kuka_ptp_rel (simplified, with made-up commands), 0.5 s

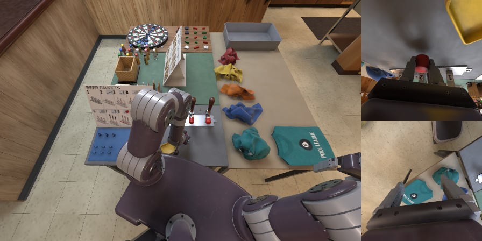R joints 43 23 0 116 0 41 -43, 323 -433 360, 0 0 -100, 0 100 0, 94. L joints -4 42 78 74 0 -46 0, 371 168 33, 52 -3 -85, 6 100 0, 32. Torso joints 919. Base. Head 25 60. Camera 3 27 922, 45 21 -87, 42 -91 0

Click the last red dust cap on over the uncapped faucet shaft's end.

R: PTP_REL {A1 -0.09, A2 0.07, A3 -0.01, A4 -0.08, A5 -0.03, A6 0.04, A7 0.11}
L: PTP_REL {A1 2.89, A2 -8.02, A3 5.21, A4 6.83, A5 0.40, A6 -12.26, A7 -36.68}
L: GRIP(27.0)
